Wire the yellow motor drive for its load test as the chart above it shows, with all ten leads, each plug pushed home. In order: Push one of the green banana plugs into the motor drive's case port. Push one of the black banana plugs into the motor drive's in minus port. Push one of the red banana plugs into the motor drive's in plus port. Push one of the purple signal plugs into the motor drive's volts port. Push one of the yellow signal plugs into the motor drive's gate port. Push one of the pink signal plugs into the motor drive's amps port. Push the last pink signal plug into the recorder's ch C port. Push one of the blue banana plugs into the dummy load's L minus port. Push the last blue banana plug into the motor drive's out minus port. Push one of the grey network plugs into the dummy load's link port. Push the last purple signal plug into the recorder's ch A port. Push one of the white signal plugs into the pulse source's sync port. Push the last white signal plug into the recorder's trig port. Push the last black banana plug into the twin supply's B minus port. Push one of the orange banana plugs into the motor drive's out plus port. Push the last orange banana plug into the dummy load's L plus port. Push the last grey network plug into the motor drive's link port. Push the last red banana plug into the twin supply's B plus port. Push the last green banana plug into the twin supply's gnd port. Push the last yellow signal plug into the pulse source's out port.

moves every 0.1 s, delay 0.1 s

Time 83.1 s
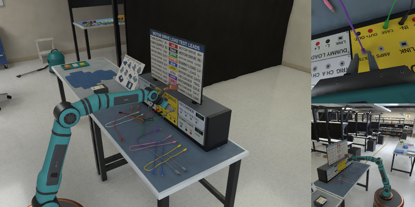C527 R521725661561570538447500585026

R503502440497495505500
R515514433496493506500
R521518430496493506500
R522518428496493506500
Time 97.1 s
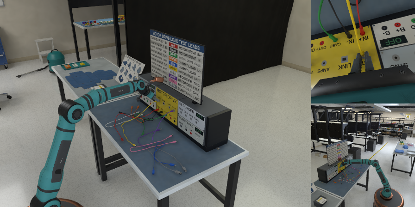C527 R499730707561571536448501585011

hold
R502498503
R500498502502500498515
hold
hold
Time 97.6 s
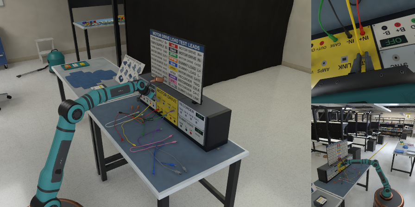C527 R500730708561570537448500585021

hold
R497495497
R491489494
R484479488
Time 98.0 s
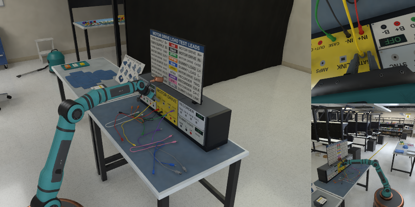C527 R499730708562569537448500585026

R477467477
R477460466500501501500
R489463452499503502500
R505473441499504502500
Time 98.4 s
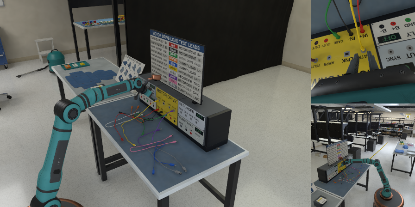C527 R494722703562569538448500585026

R519485434499505502500
R526492430499506502500
R528497428499506503500
R529498427498506503500
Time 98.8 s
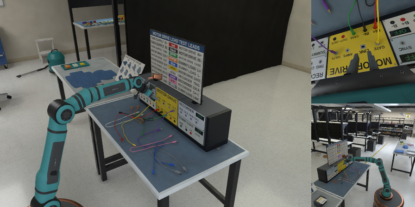C527 R497716685562571534452500588026

R529499428498506503500
R529499428498507502500
R529498428499507502500
R528500428499507502500
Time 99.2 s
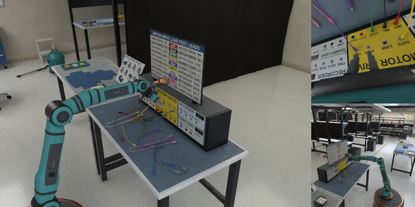C527 R507716663562573529458499591026

R528504429499506502500
R527510431499506502500
R525523436499506502500
R522537443499505502500
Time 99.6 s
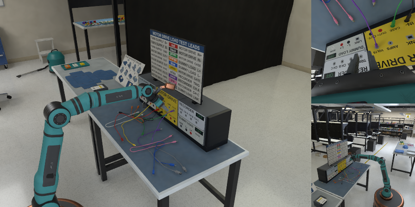C527 R516717642562575525464499593026

R518551454499504501500
R514560464499503501500
R510563473499503501500
R507562480
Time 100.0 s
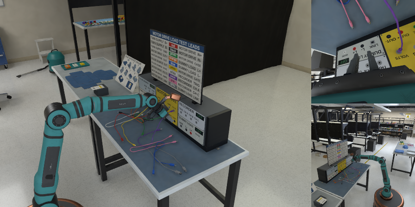C527 R522728628561576522468499595026

R504552486
R501540492
R499525496
hold
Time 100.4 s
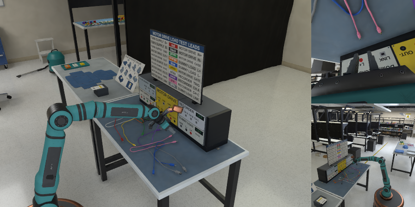C527 R525747622561577520470499595026

hold
hold
R499499500
hold
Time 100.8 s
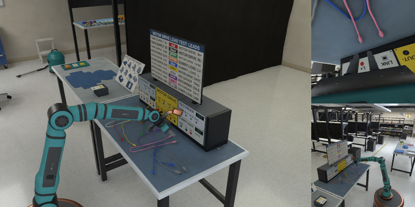C527 R525752621561577520470500595026

hold
hold
hold
R500498500
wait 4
R501508500500500498500
R504519501501500495500
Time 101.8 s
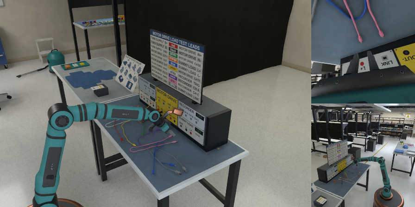C527 R525752621561577520470500595026

R506532502502499493500
R507538502502499493500
R505536501502499494500
R503529500
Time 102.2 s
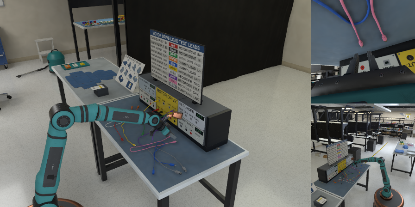C527 R527759622565573521469500595026

R501519500
hold
hold
R499500500500500500474
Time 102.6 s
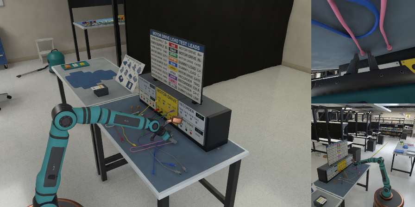C527 R528767622567571522469500595026

hold
hold
hold
hold
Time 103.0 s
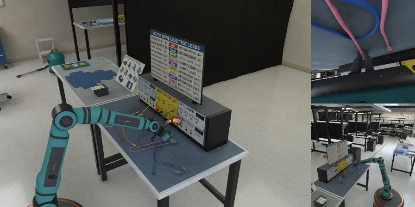C527 R528767622567571522469500595010

hold
R498484500
R498468501
R497447503
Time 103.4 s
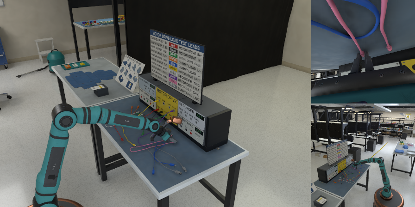C527 R528766622567571522469500595010

R497433505
R495424507500499500500
R494420510
R492420514500498499500
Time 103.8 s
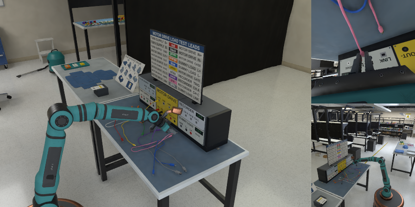C527 R527747623567571522469500595010

R489422520500497499500
R483430532500495499500
R477441544501493499500
R470458556501492500500
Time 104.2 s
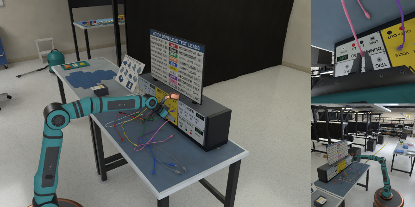C527 R524724630566571524465500594010

R466473565501491500500
R463485570500490500500
R463495571500489499500
R465510568501490499500
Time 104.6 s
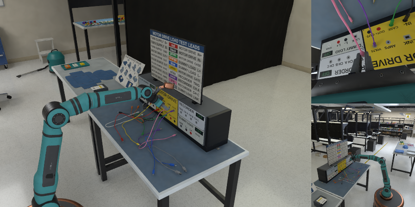C527 R515716646564571530458500591010

R471525561501491499500
R488535551501493500500
R506537542
R520530532
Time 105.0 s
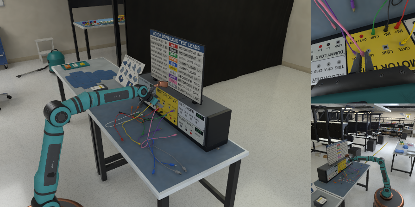C527 R506723667562570536449501586010

R526521525
R524509517
R519503511
R515500508
